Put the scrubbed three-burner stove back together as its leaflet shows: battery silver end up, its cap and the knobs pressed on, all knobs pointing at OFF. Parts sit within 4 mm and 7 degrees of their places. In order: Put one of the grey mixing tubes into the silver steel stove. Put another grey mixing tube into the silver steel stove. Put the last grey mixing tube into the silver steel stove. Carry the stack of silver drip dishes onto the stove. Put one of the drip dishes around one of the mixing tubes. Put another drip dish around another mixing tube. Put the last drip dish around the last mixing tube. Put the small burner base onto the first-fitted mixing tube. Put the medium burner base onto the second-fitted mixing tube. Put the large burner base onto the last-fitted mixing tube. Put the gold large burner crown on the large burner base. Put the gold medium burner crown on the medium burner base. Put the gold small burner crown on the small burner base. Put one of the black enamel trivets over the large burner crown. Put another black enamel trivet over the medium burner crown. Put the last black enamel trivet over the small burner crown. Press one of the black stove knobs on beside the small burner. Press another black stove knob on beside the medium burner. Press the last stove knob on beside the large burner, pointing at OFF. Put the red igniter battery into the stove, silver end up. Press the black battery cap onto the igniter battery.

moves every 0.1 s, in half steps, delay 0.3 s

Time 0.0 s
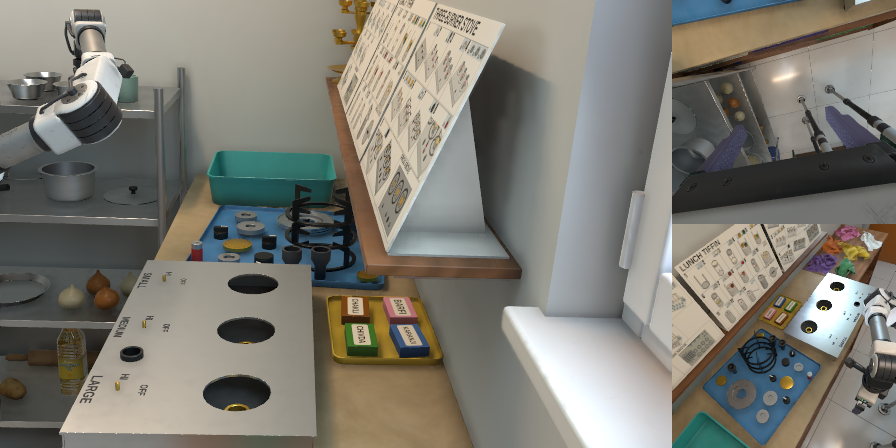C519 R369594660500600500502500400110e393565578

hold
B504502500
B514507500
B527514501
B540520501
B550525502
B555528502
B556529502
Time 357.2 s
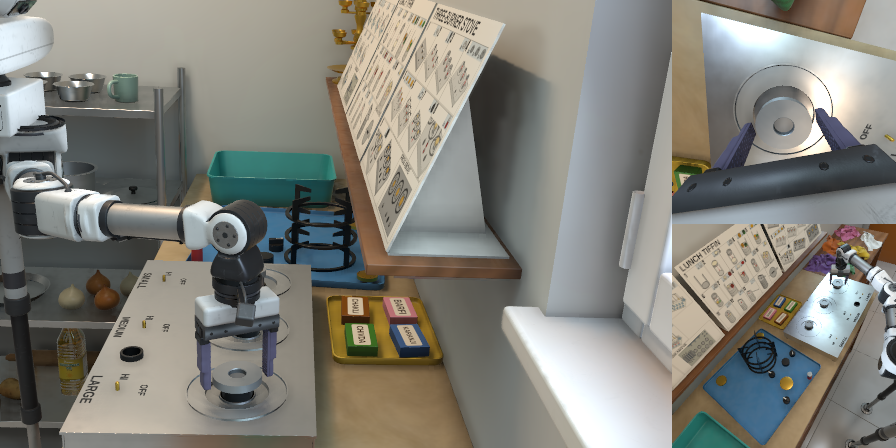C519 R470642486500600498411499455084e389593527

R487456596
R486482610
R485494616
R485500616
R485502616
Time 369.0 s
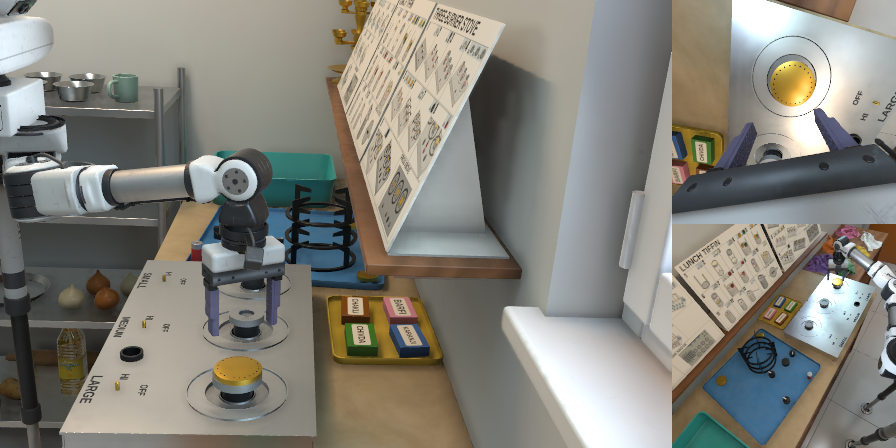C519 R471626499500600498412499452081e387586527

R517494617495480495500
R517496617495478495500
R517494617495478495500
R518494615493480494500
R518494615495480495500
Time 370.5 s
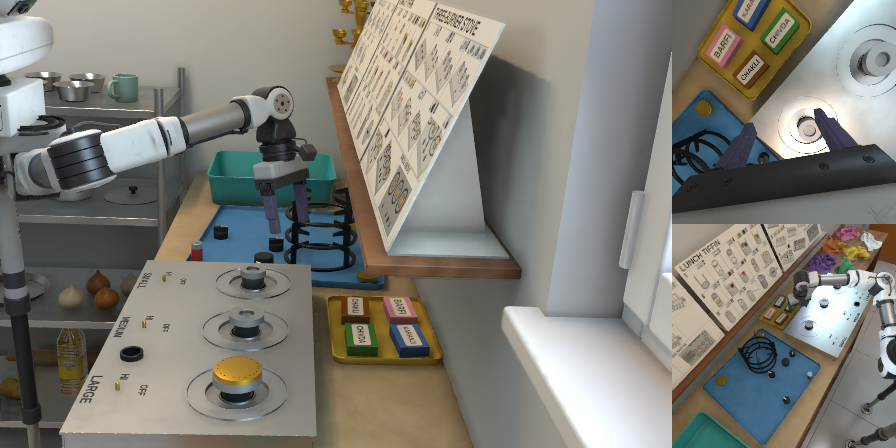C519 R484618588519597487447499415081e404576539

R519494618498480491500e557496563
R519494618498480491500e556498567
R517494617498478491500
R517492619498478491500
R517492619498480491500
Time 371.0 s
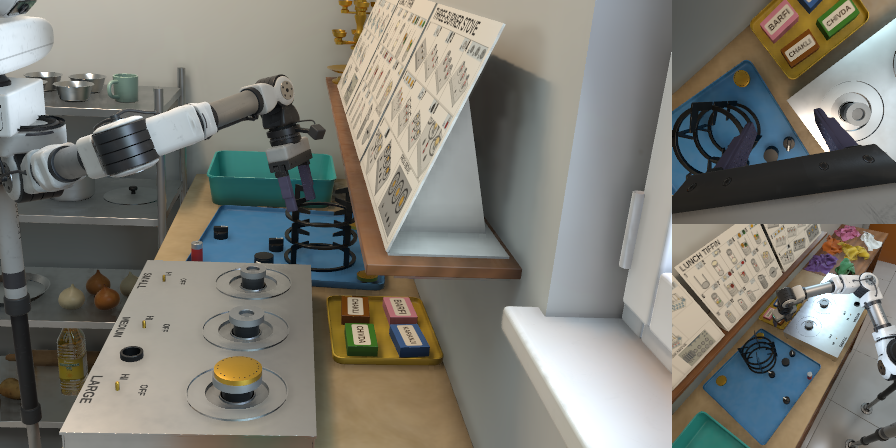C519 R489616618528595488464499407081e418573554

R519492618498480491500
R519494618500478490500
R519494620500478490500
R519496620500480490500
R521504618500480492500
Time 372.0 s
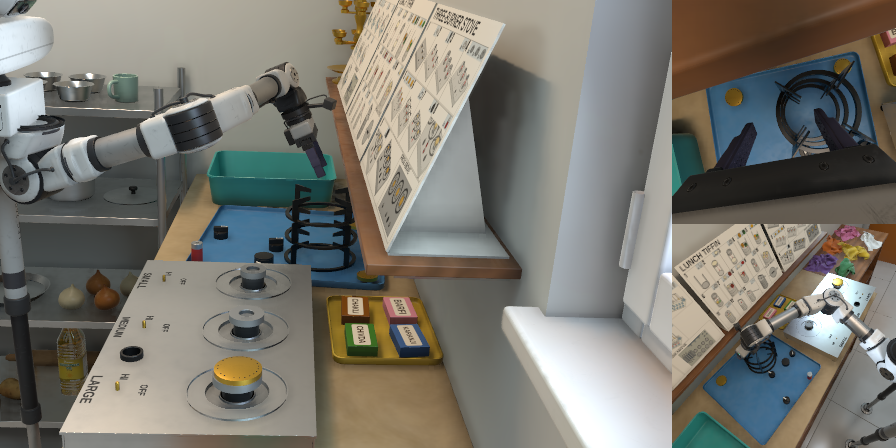C519 R499615678545589499500499400081e437572596

R546582575502484492500e514560563
R545586570501488494500e509564566
R546590566503492497500
R542582557503496497500
R535570543
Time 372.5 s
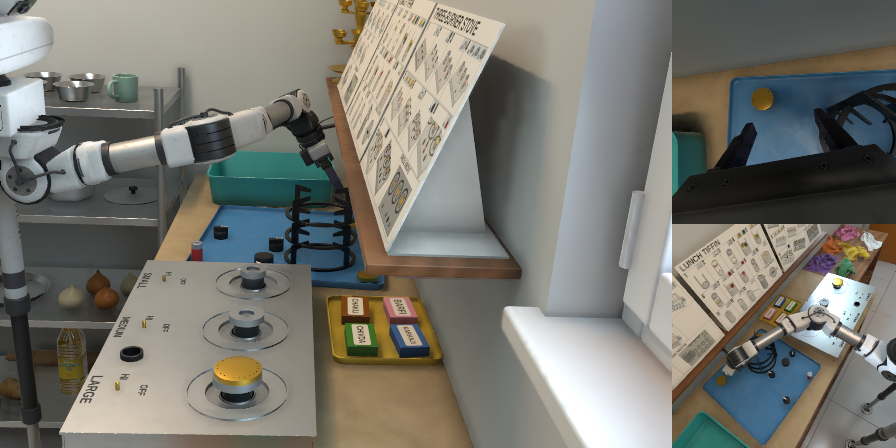C519 R510633700550586508516500401081e442584614

R523546526500498498500
R512522511
hold
R500500498
hold
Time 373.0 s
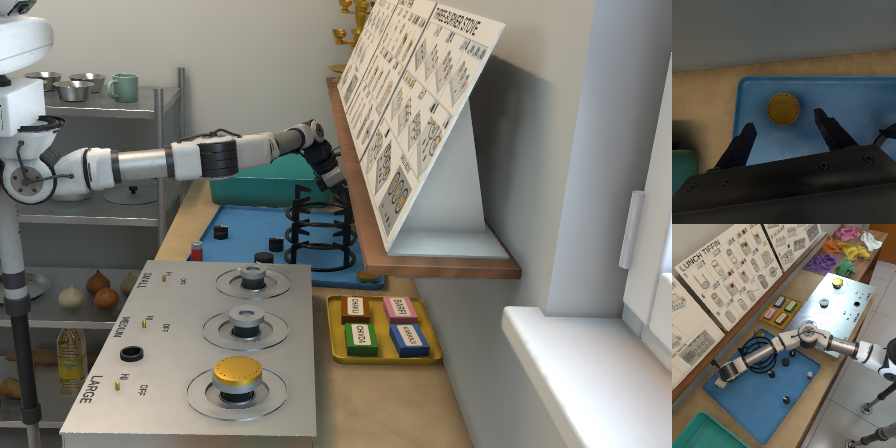C519 R519651713552585511520500402081e441597630

R510512500500500500491
R528534505
R535548506
R532546505
R520530503
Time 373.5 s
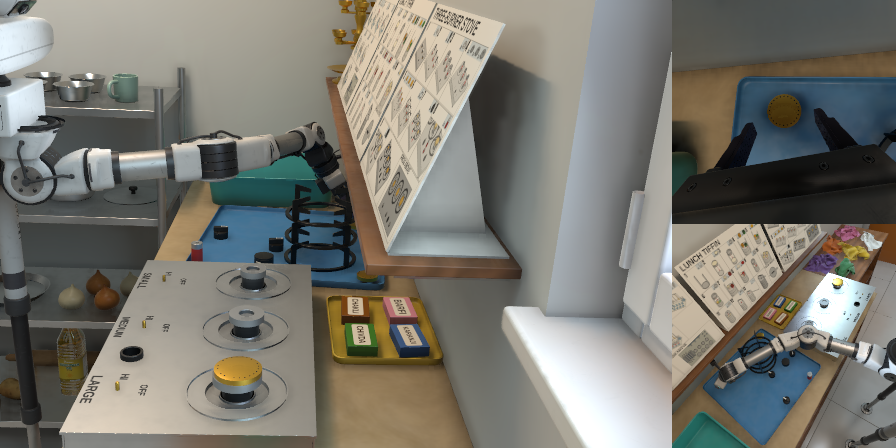C519 R520652714552585511521500402081e441598631

R508516500
hold
hold
hold
R500498500500500500460
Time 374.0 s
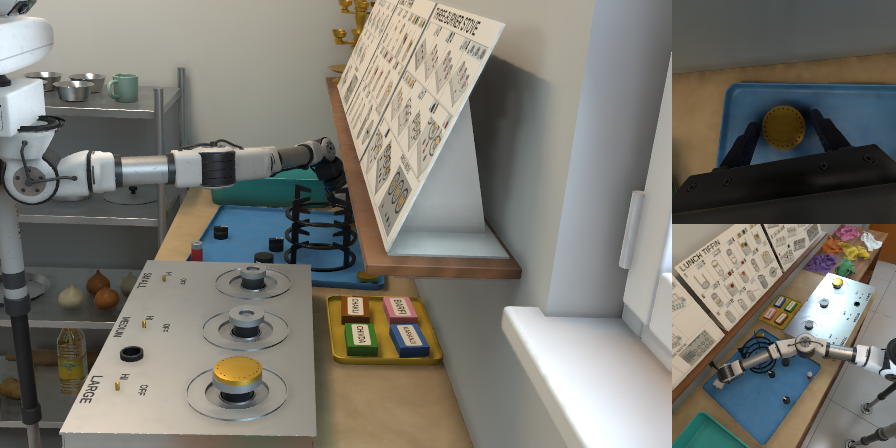C519 R526661714552585511521500402072e439604637

R500498500500500500460
R500500500500500500460
R500500502500500500460
R500500500500500500460
R500500500500500500490
R495486495500500500490
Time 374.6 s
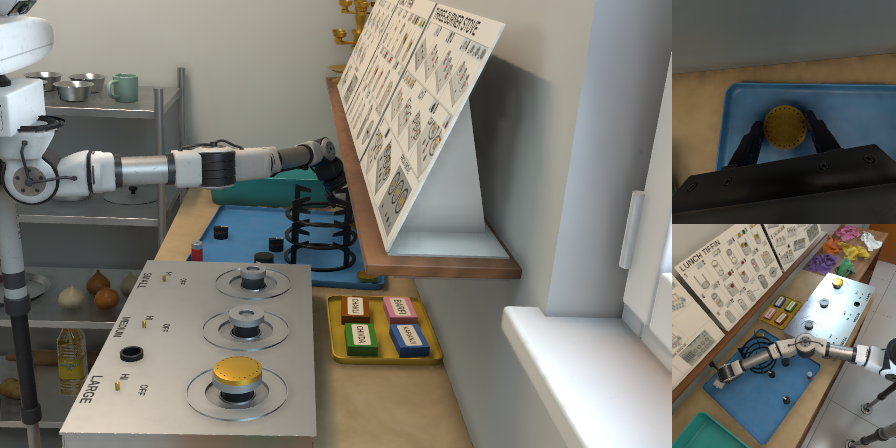C519 R526661714552585511521500402057e439604637

R483460486500500500490
R468430472500502500500
R452414460
R444410450500504500500
R439410444500506500500
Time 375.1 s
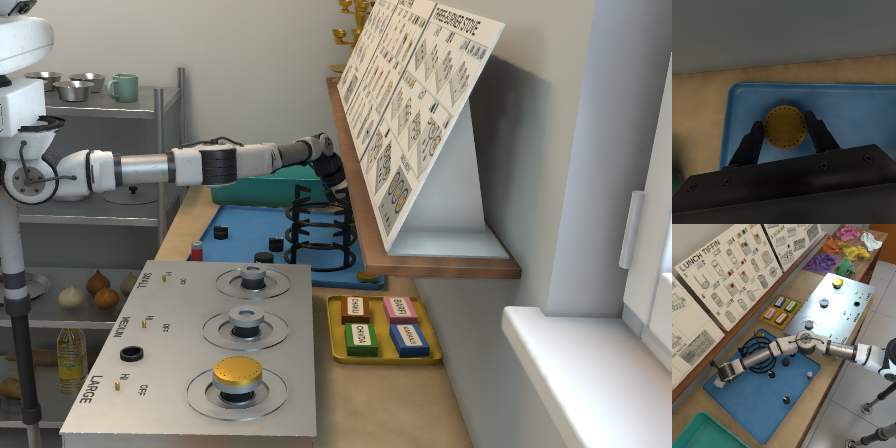C519 R524656713552585511521500402057e440601634

R440412440500508502500
R441414437500508502500
R443416431500510502500e488450423
R444422425500510502500
R448432416500510502500
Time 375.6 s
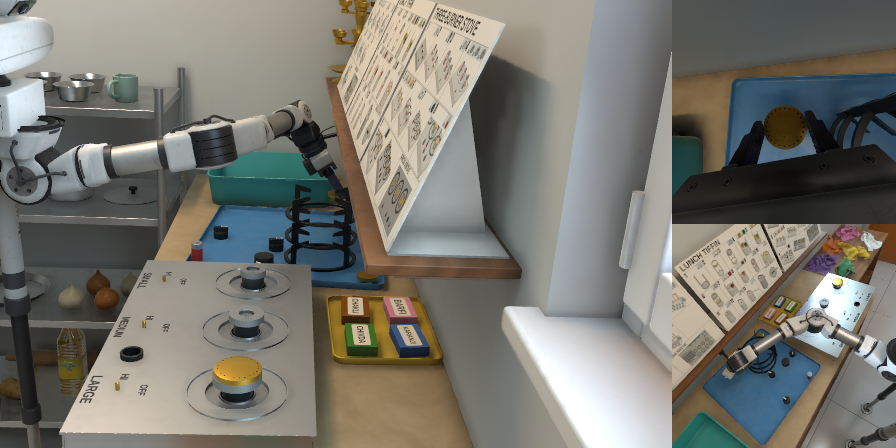C519 R510634700552585509516500401057e442586614

R454444407498510500500
R462458394498510500500
R472476386500510502500
R477490381500512502500
R479494380500512500500
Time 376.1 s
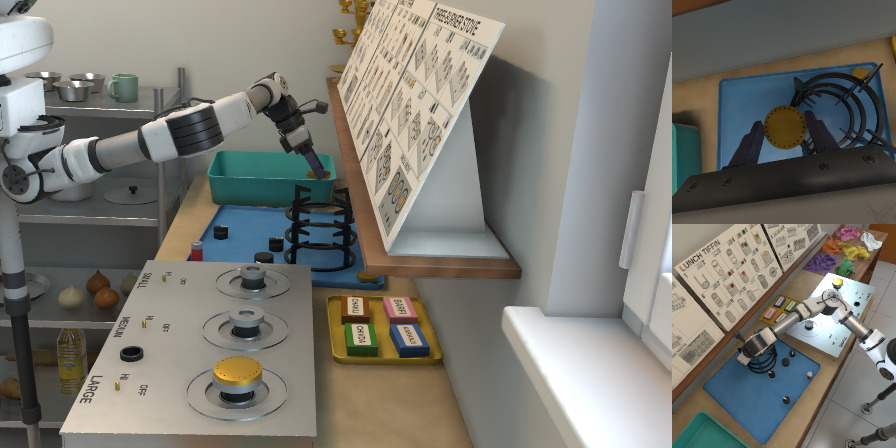C519 R497617679553585504508500400057e437574593

R479494382500510500500
R479494380500510502500e447504405
R479496380500510502500e443508410
R479496380500510500500e437510413
R479494382500510500500
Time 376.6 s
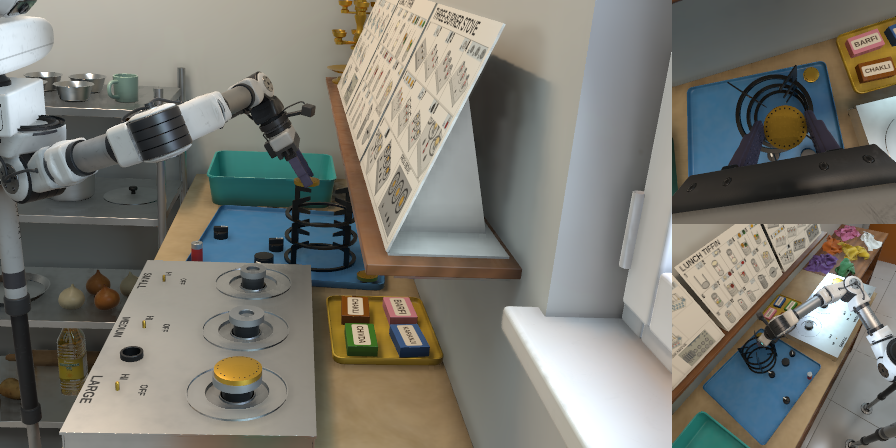C519 R491614649553585500499500400057e427570568

R479494382500510502500
R479494382500510502500
R479496382500510500500
R479496382500510500500
R479496382500510500500
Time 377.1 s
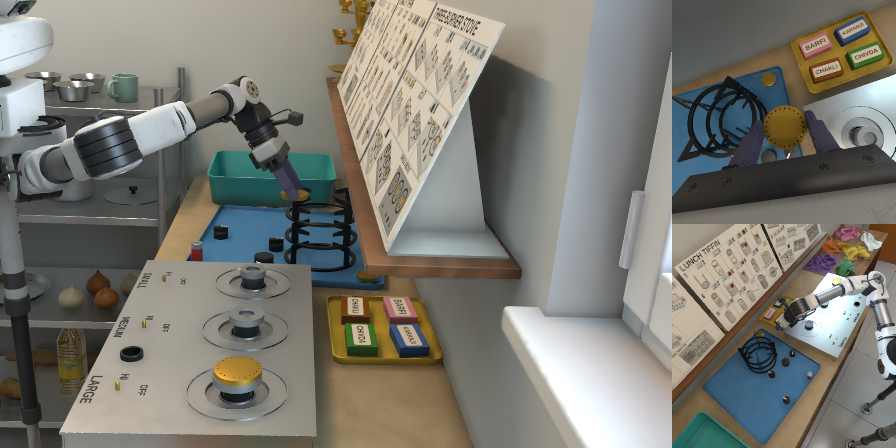C519 R485613619552585495491500400057e410573547

R479494382500510500500
R477494381498510500500
R479494382498510501500
R479494382500510502500
R479502382500510500500e430528473
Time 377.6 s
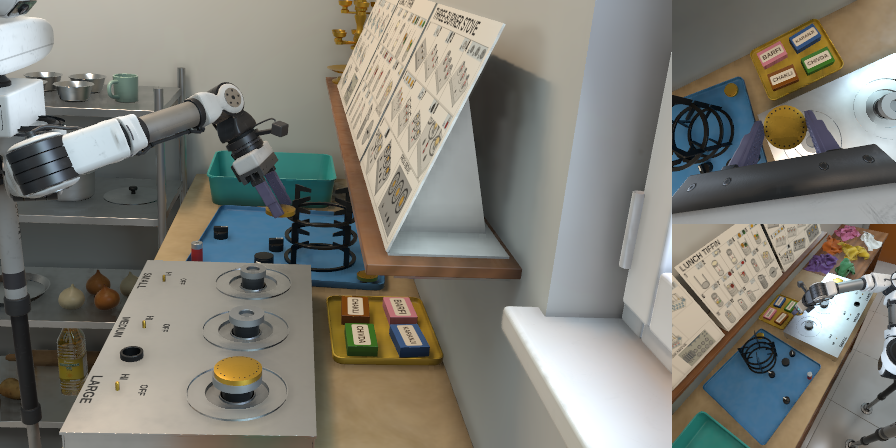C519 R480612589552585491482501402057e389577531

R478512384500510500500e434534476
R479530388500510500500
R482548395500510500500
R482566405500508500500
R484576414
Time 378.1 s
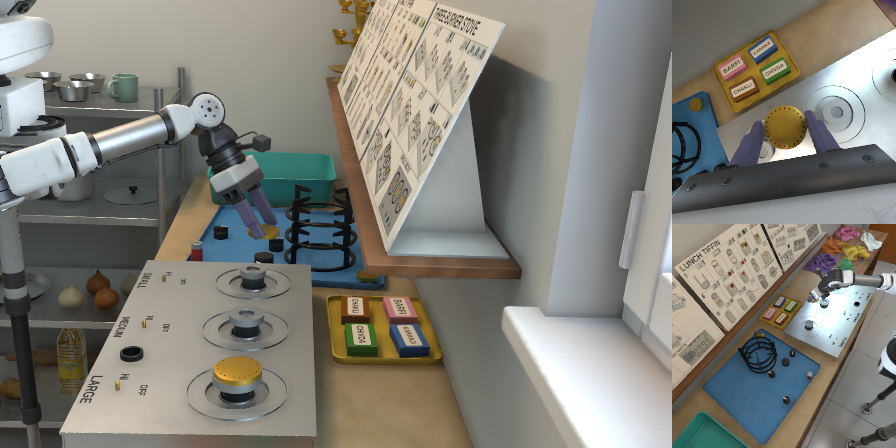C519 R474613559550586487474500403057e370583523

R486576429
R490566446500502500500
R494544466
R495520485
hold
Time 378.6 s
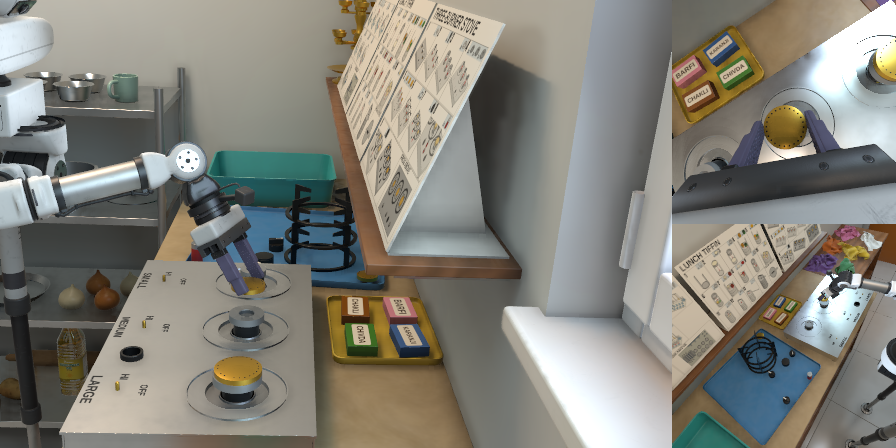C519 R470631537549586485470501405057e357595520

R500498502
hold
R501504502
R504514507
R504522509
R503522505
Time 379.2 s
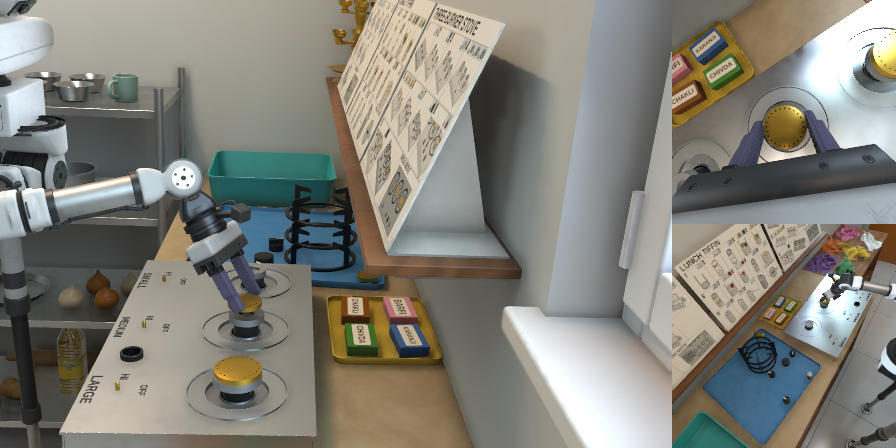C519 R469635534549586484469500405057e354599519

R500514500
hold
hold
hold
R500502500500500500512
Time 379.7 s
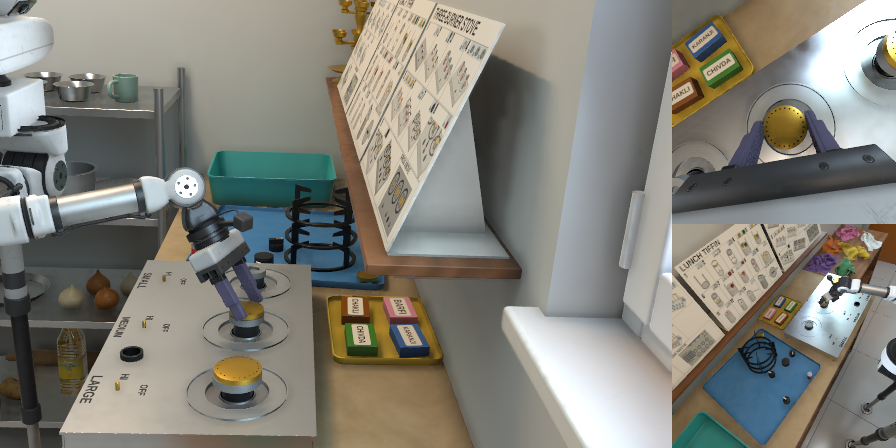C519 R470639535549586484469501405057e355600519

hold
hold
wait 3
R501484502
R504456509
R516436527500496500500
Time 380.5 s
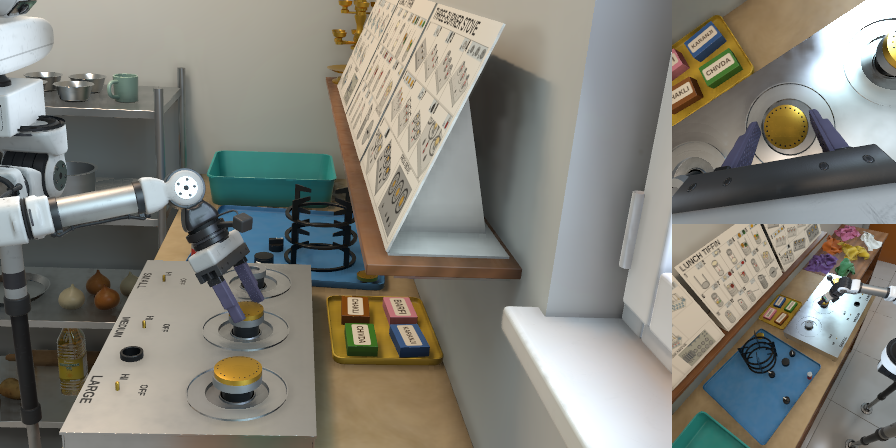C519 R470639535549585484469500405069e355601519

R531432553500490500500e546468505
R545452577500482500500
R552482591500478500500
R555506595500474500500
R556518600500474500500
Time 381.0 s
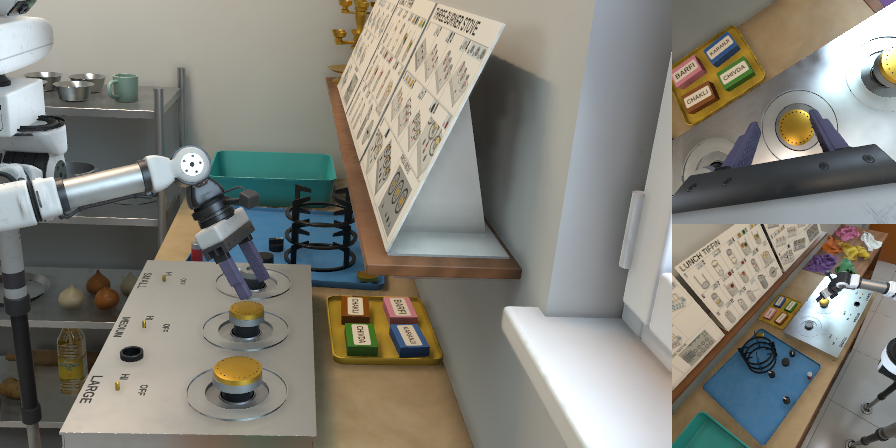C519 R473629540550586486472500404069e360595520

R556522600500474498500
R556524600500474498500
R555524597500474500500
R554522599500472500500
R554522599500472498500e578518535
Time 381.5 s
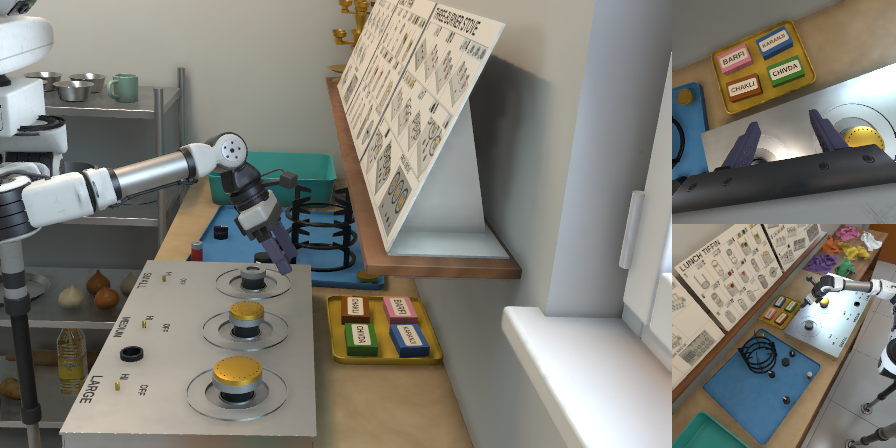C519 R487629565552586497493500400069e379594523

R554522599500474498500e577518539
R554522599500474498500e574516542
R554520599500474498500e575512549
R553524597500474500500e572514552
R553524597500474500500e569518556
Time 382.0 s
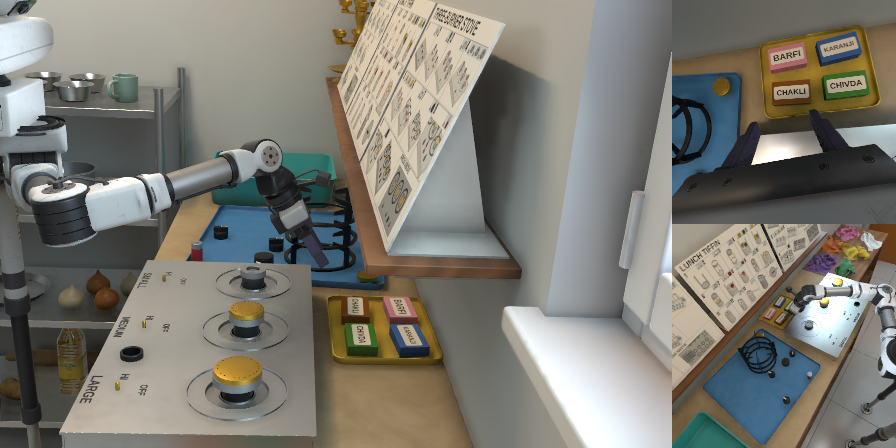C519 R501635590551585509517500401069e399597531

R551530596500476498500
R548540592500480498500
R541546578500486498500
R529546558500492500500
R518534535
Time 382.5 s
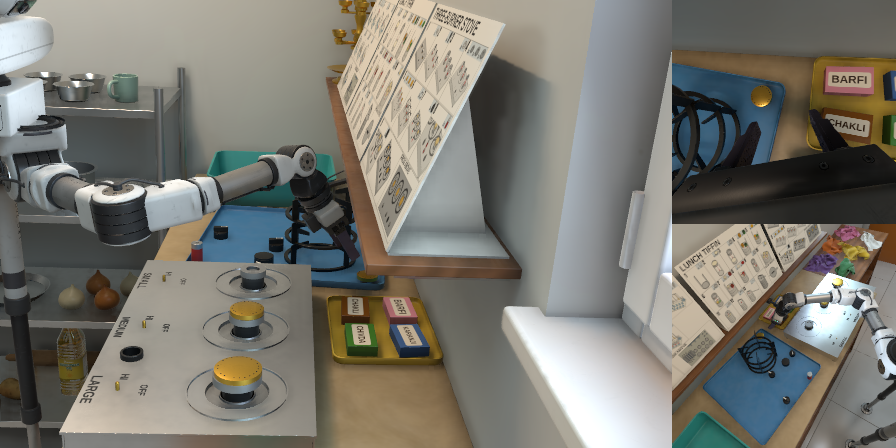C519 R515641615548585520538500408069e417601545

R507518514
R501504502500500498500
hold
hold
hold
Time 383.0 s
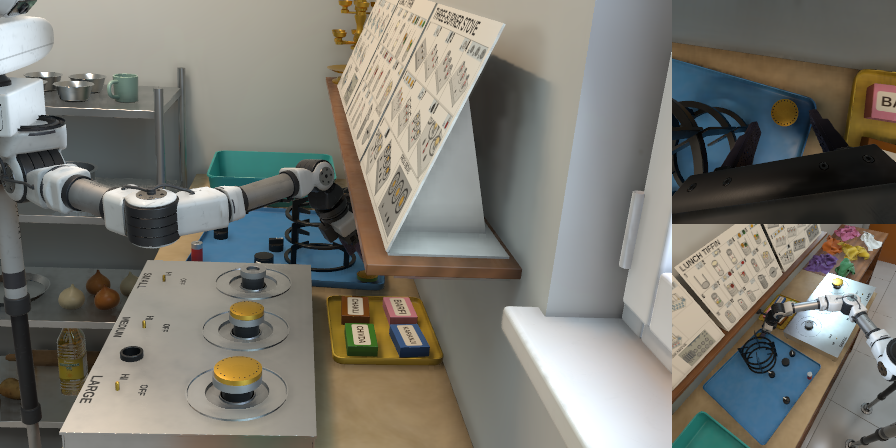C519 R521651628547585523545500411069e425605555

R513524507500500500494
R524546512
R526556512
R522542509
R513522507
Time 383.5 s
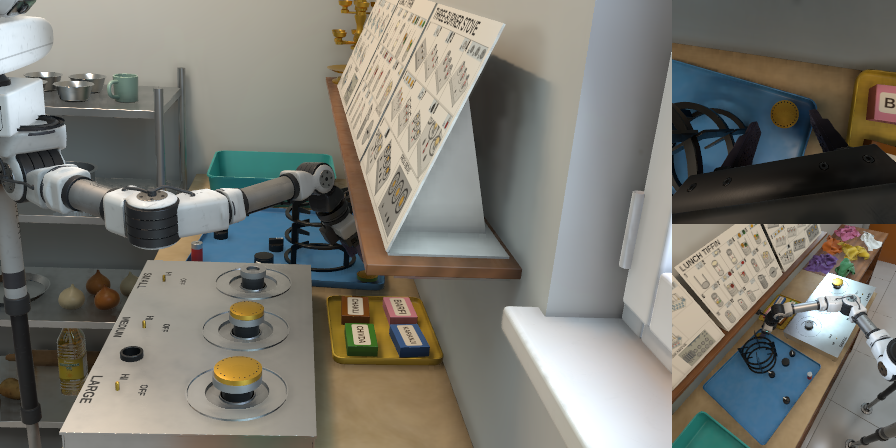C519 R523653629547585524545500411069e426606555

hold
R500500500
hold
hold
hold
R500500500500500500460
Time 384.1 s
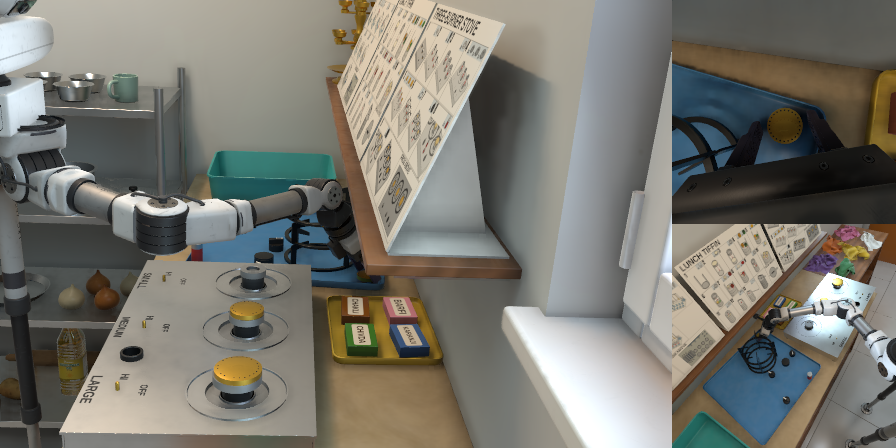C519 R526661630547585524545500411063e428610559

R500500500500500500460
R500500500500500500460
hold
R500500500500500500460
R500500500500500500490
R496484493500500500490
R486458482500500500490
R471432466500506500500
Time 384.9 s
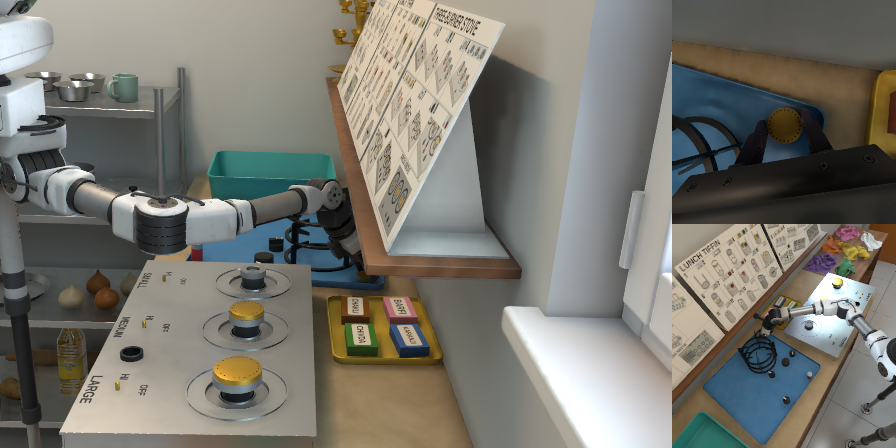C519 R526661630547585523545500411046e428610559

R454420452500514500500e463464450
R440422440500520500500
R427438435500522500500
R418454431500524500500
R410464431500526502500
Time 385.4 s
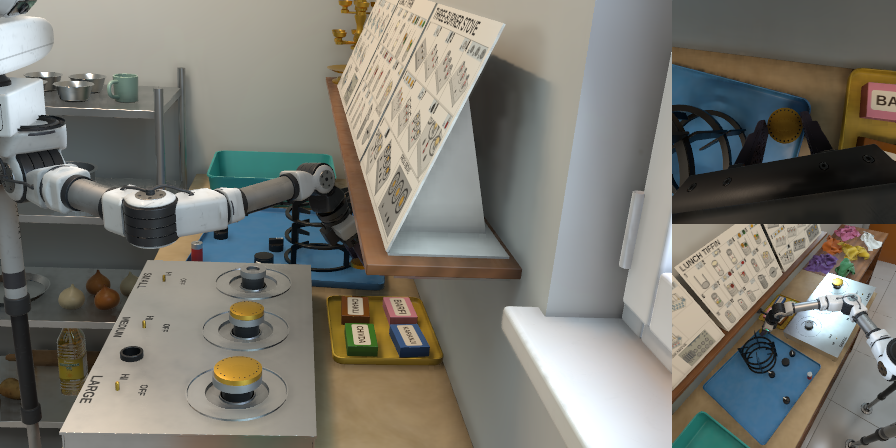C519 R521649624549585521541500409046e424604553

R406470430500526502500
R406472430500524502500
R406472428500524500500e412486446
R406472428500526500500e411488452
R406474430500526502500
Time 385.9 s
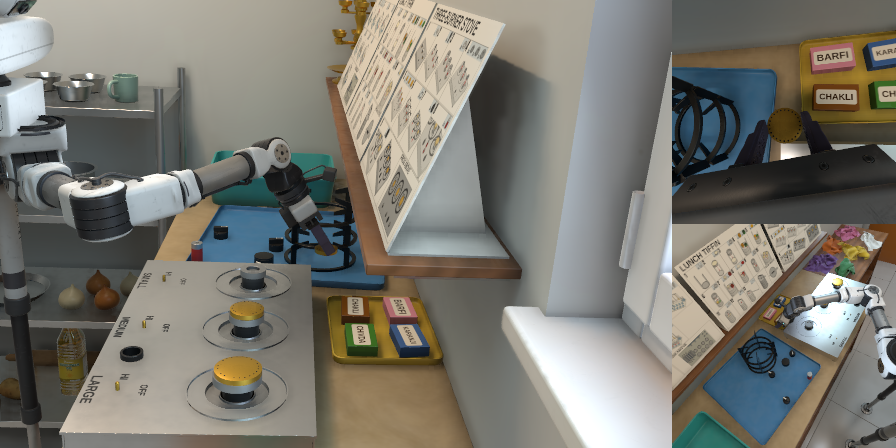C519 R500637607552585511521499402046e407596537

R406478430500524502500
R417494441500518502500
R436520458500510500500
R462528477
R484518490500502500500
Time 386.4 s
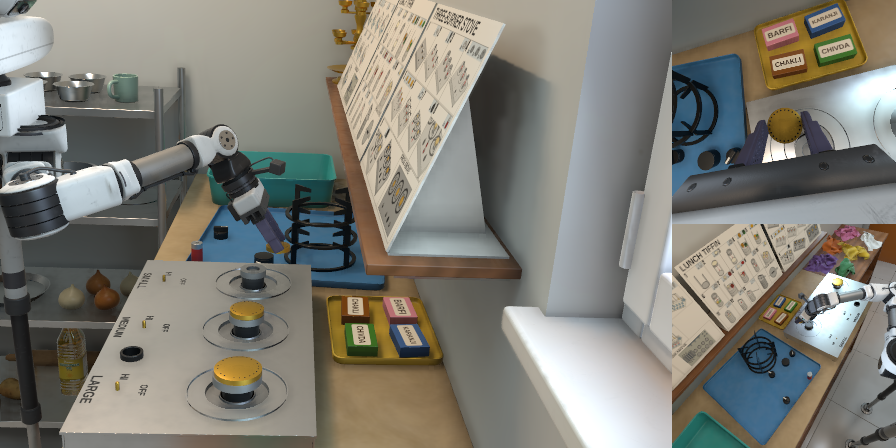C519 R477630590553585499499499400046e384592525

R497504497
hold
hold
R500500500
hold
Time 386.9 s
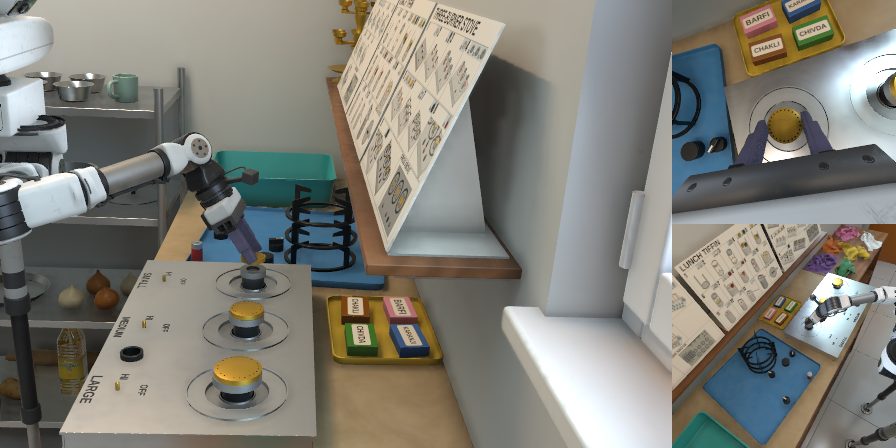C519 R467634584553585497495499400046e373594522

hold
R499500498
hold
R500500500
hold
R500502500
R500512502
R501522504502500500500
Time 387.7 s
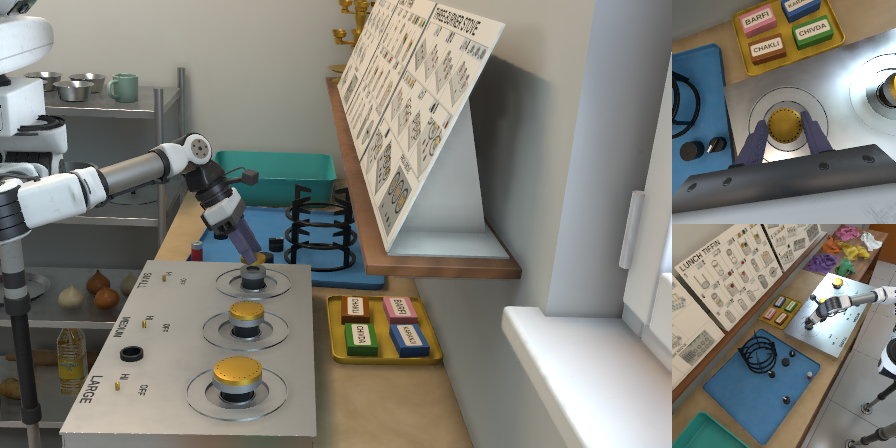C519 R467634584553585497495499400046e373594522

R501524504
R500518500
R500510500
hold
hold
